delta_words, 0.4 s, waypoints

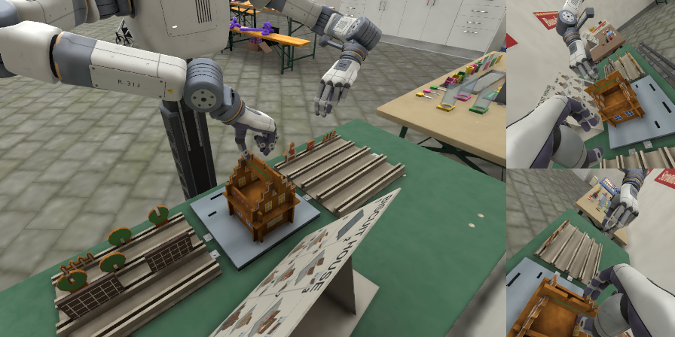R -6 368 521, 2 100 0, 86 -2 50, 31, tips 15 24 124, 23 70 126, 7 70 125, -10 40 63, -21 39 58. L 190 344 681, -14 98 -17, 61 22 76, 31, tips 15 -24 124, 24 -71 125, 6 -70 126, -10 -40 66, -21 -39 59. Base. Camera 618, -2 63 78, 100 4 0

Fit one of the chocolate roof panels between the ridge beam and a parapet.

R left 69 down 29 near 47 tipaway 1 cw 27 open 1t500500500i500501500m500500500r500500503l500500500 L right 0 open 1t500500500i500500500m500500500r500500500l499500499 B500500500
